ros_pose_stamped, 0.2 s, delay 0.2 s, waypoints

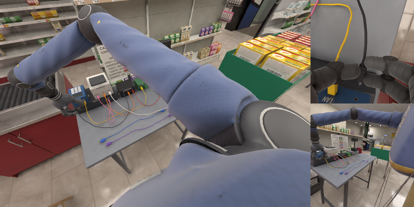R 844 112 117, 6 -19 -98, 0 98 -19, 5, tips 0 -14 158, 15 12 159, -15 13 160. Base. Head -36 50. Camera 121 -46 784, 52 -38 -77, -59 -81 0
pose: {position: {x: 0.8438, y: 0.1117, z: 0.1169}, orientation: {x: -0.003, y: 0.995, z: -0.096, w: 0.032}}
gripper: {position: 0.0047}
thumb: {thumb_x: 0.0000, thumb_y: -0.0145, thumb_z: 0.1580}
index: {index_x: 0.0152, index_y: 0.0124, index_z: 0.1588}
middle: {middle_x: -0.0152, middle_y: 0.0130, middle_z: 0.1599}
base: {forward: 0.0000, left: 0.0000, turn_left: 0.000}
head: {pan: -0.630, tilt: 0.868}

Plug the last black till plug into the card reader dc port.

pose: {position: {x: 0.8658, y: 0.1080, z: 0.1129}, orientation: {x: -0.002, y: 0.995, z: -0.095, w: 0.037}}
gripper: {position: 0.0000}
thumb: {thumb_x: 0.0000, thumb_y: -0.0026, thumb_z: 0.1510}
index: {index_x: 0.0152, index_y: 0.0034, index_z: 0.1544}
middle: {middle_x: -0.0152, middle_y: 0.0010, middle_z: 0.1538}
base: {forward: 0.0001, left: 0.0007, turn_left: 0.000}
